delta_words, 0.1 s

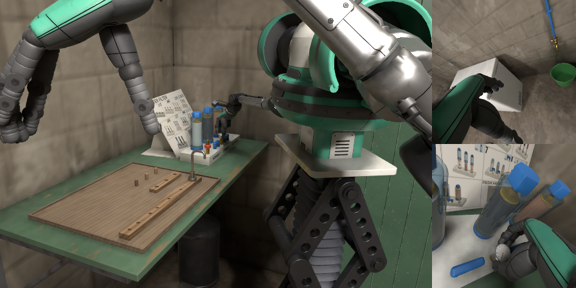R 30 453 1591, -8 100 -3, -38 0 92, 29, tips 16 22 125, 23 66 125, 6 67 124, -10 43 56, -22 41 51. L -121 80 312, 0 100 0, 99 0 11, 96, tips 15 12 123, 21 -106 124, 4 -106 125, -13 -107 122, -28 -104 102. Base. Camera 542, 0 30 95, 100 -1 0

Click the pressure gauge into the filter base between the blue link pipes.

R up 2 away 1 tipaway 0 close 1t500499500i500501500m500501500r500500500l500500500 L down 1 near 1 B500500500
